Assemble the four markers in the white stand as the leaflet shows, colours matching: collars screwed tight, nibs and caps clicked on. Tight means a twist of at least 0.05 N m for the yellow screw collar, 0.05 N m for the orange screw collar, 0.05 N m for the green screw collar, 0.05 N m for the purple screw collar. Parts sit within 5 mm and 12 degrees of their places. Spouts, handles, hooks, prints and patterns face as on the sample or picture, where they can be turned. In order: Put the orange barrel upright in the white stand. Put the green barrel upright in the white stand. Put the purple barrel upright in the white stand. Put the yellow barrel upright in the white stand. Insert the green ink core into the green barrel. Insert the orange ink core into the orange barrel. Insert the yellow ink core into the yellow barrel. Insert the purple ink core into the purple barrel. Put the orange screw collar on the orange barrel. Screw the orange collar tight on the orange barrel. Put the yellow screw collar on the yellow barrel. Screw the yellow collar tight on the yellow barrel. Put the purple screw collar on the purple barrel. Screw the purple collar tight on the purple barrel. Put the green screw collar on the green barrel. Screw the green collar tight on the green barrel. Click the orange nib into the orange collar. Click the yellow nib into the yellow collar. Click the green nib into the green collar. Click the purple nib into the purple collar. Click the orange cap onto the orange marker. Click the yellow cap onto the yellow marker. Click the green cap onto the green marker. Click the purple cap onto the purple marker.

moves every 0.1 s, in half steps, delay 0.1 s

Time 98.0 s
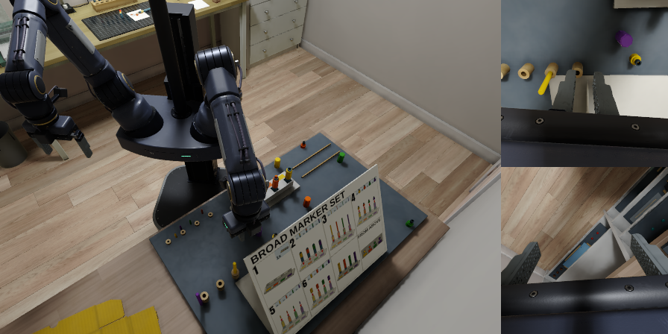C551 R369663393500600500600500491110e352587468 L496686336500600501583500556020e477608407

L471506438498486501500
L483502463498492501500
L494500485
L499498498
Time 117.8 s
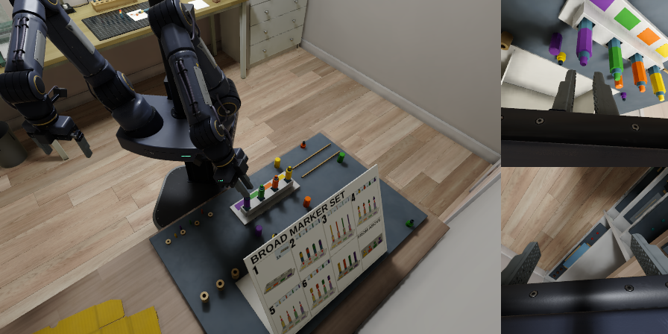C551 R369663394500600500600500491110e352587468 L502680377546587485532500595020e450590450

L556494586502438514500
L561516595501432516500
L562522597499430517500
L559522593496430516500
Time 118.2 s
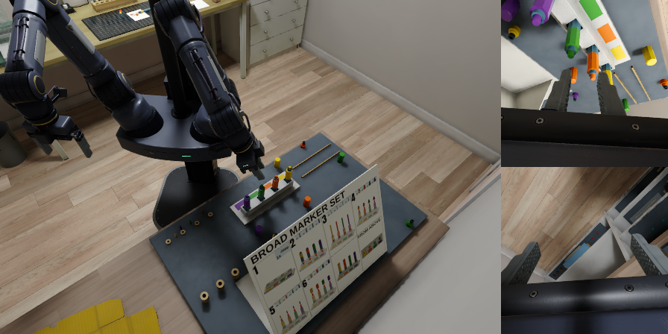C551 R369663394500600500600500491110e352587468 L513680394538592505488500599031e454589449

L559522593494430516500
L557522589492432515500
L559522589491432513500
L559522589489430512500
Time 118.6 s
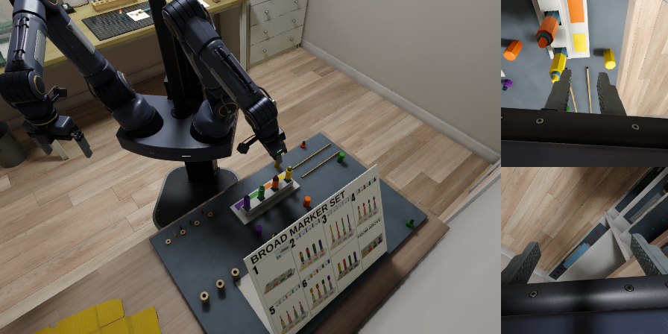C551 R369663394500600500600500491110e352587468 L524684411524596515446500584031e459588446

L558522585488432510500e562494492
L559522587486432508500
L560520585485432506500
L563520586485430504500
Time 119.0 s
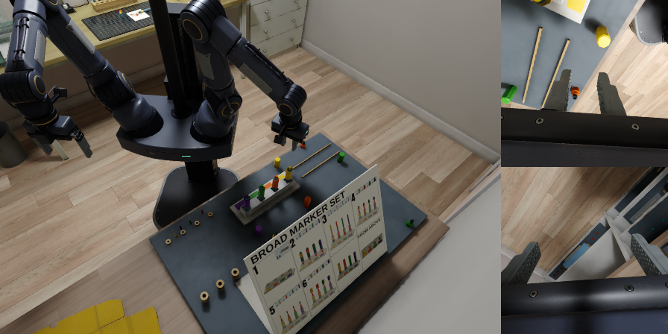C551 R369663394500600500600500491110e352587468 L538689431506599513409500542031e476587444

L564522583484432503500
L555532575484440501500e584498538
L548548565487448500500e590500559
L532554545491464498500
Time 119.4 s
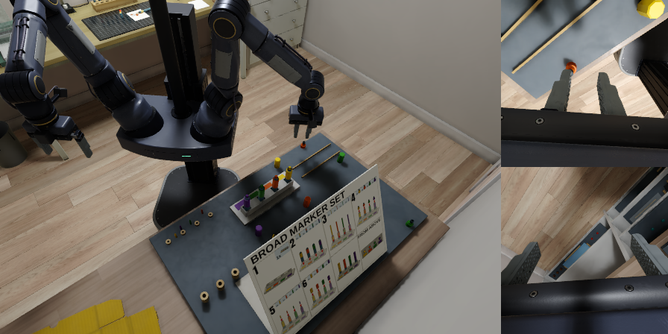C551 R370663394500600500600500491110e352587468 L551696447500600503400500496031e494586451

L517550524496480499500
L504534507
L500514500
hold
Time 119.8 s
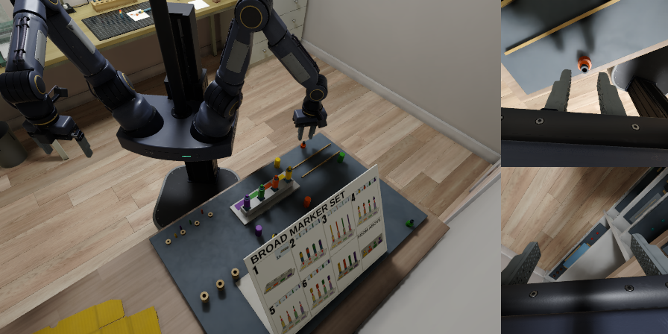C551 R370663394500600500600500491110e352587468 L554705451499600500401499483031e503588461

hold
hold
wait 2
L498500501
hold
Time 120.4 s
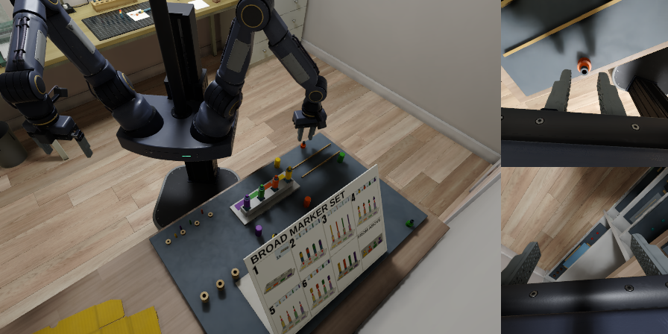C551 R370663394500600500600500491110e352587468 L554705451500600500401500483031e503588461

hold
hold
L499512502
L499526502
L501536502
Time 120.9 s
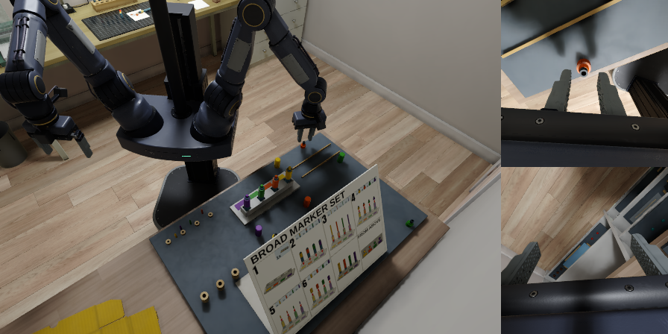C551 R369663394500600500600500491110e352587468 L554708451499600500401500484031e506589465

L502536499499500498500
L499530498
L498522501
hold
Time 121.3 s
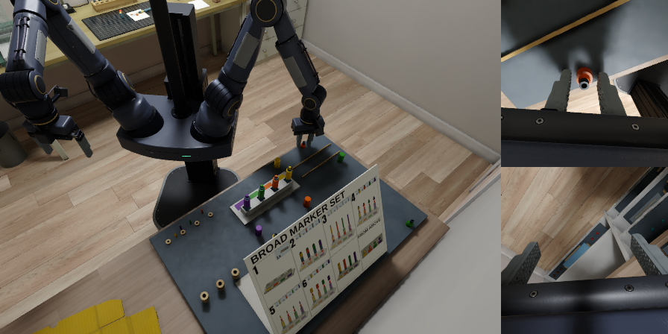C551 R370663394500600500600500491110e352587468 L554714451500600500401500484031e514592474

L499502502
hold
L498500501500500500497
hold
hold
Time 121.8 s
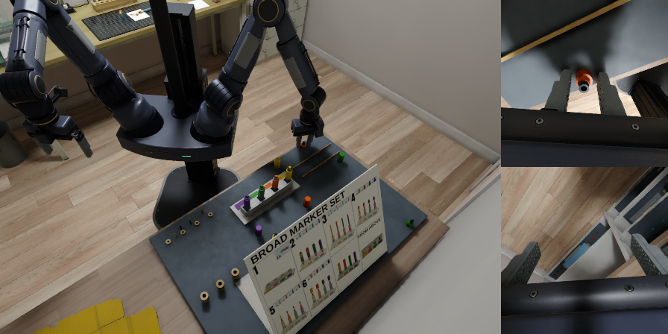C551 R370663394500600500600500491110e352587468 L554715451500600500401500484031e515593475

hold
L501498502500500500497
hold
L498498501500500500497
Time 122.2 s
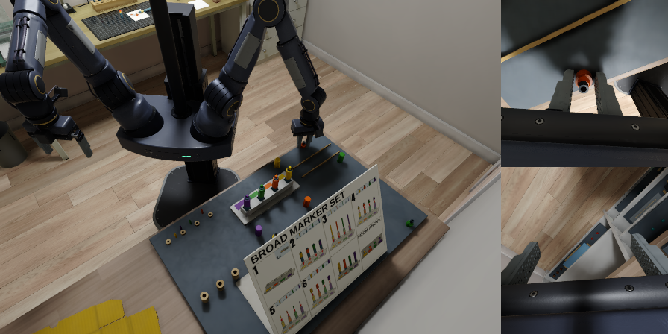C551 R370663394500600500600500491110e352587468 L554715451500600500401500484025e515593475

L498498501
L498498501500500500497
hold
L499500502500500500497
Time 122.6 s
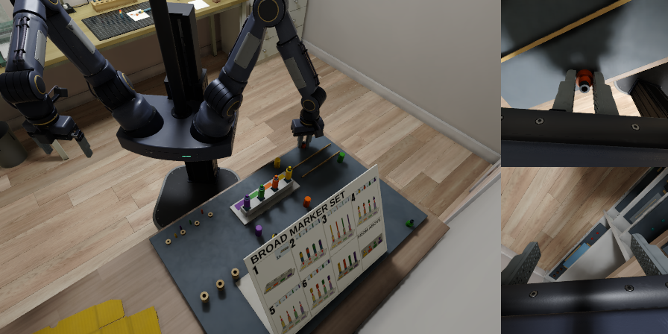C551 R370663394500600500600500491110e352587468 L554715451500600500401500484020e515593475

hold
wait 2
L500476500
L498452499500498500500
L491432490500496500500e414468383
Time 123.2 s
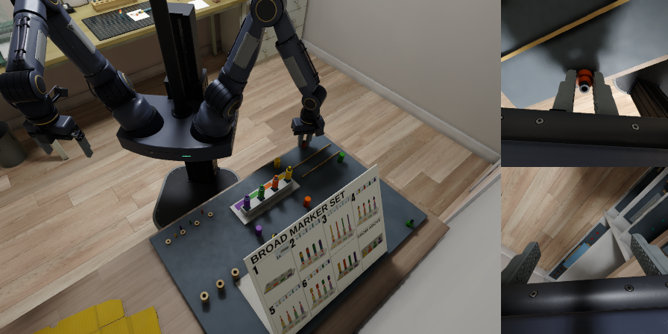C551 R370663394500600500600500491110e352587468 L554710451500600500401500483020e509590469

L483422476500494500500e399478363
L475420451499490498500
L466430435498484501500
L457446423498480501500
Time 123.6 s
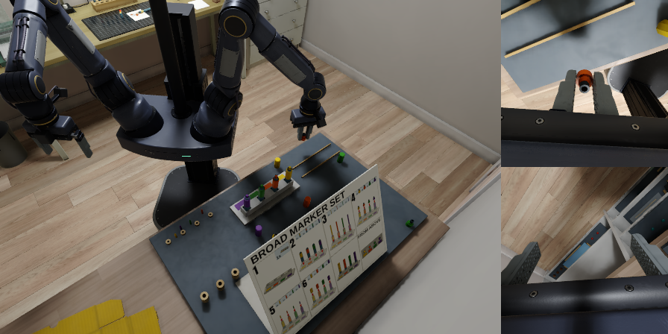C551 R369663393500600500600500491110e352587468 L549695442501600501403501476020e488587444

L453460416498478501500e420510448
L449470413500478500500e430514460
L449470411501478502500
L449472413501478502500
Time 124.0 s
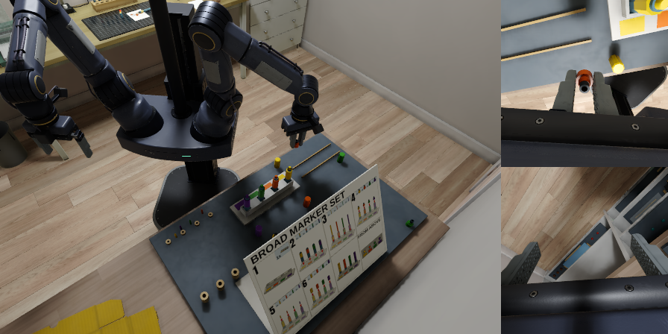C551 R369663394500600500600500491110e352587468 L539687424500600501408501461020e471590434

L451472410498476501500
L451472412498478501500
L452472414498478501500e452522477
L453480418500480500500
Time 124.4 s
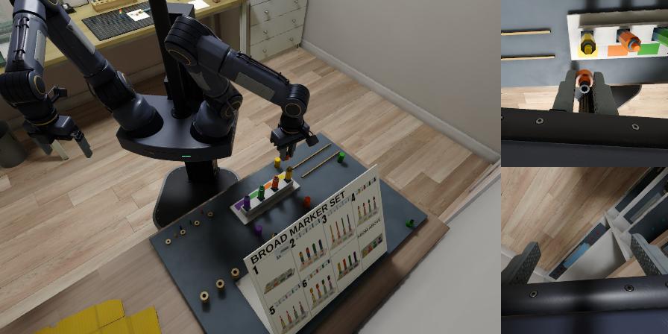C551 R369663394500600500600500491110e352587468 L530682407500600501415501448020e461594428

L457490425500480500500
L473508450
L488524479498494501500
L497522497
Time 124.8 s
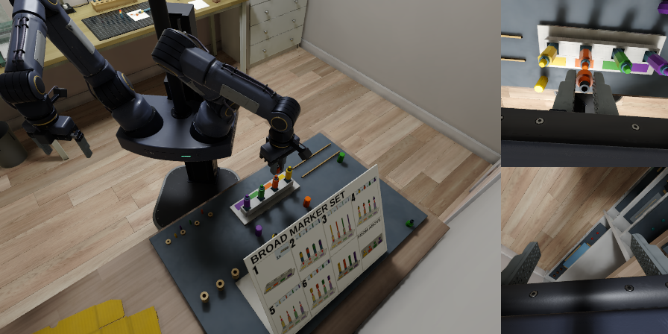C551 R369663393500600500600500491110e352587468 L522683393500600501421501438020e454600423

L501508502
hold
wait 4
L503500503
hold
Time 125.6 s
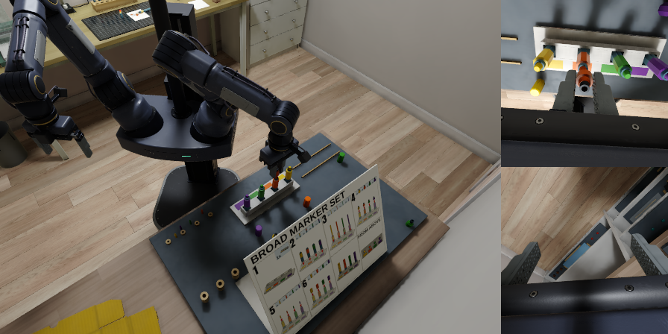C551 R369663394500600500600500491110e352587468 L522684393500600500421501438020e454600422

hold
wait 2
L501502502
L501506502
L501508502
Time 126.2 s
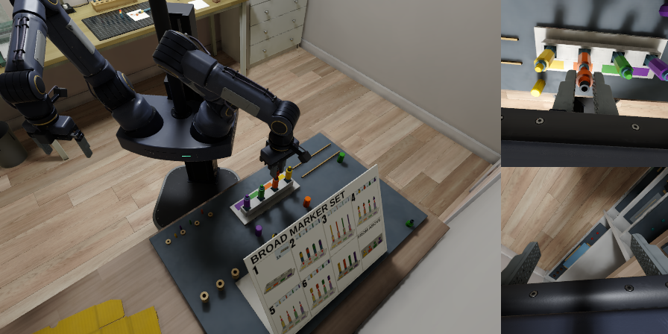C551 R369663394500600500600500491110e352587468 L522684393500600500421501438020e454600422

L501508502
L501506502
L501506502
L501508502
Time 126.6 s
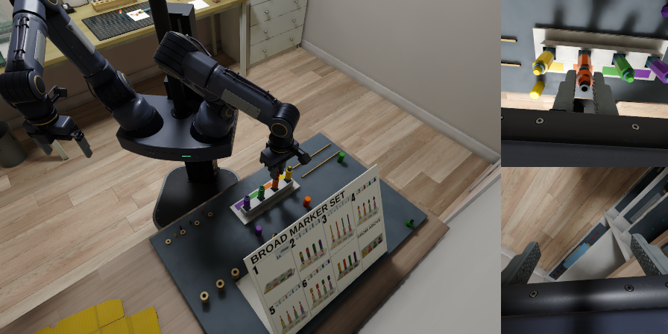C551 R369663394500600500600500491110e352587468 L522686393500600500421500438020e455600421

L501508502
L501506502
L499506502
L499504502
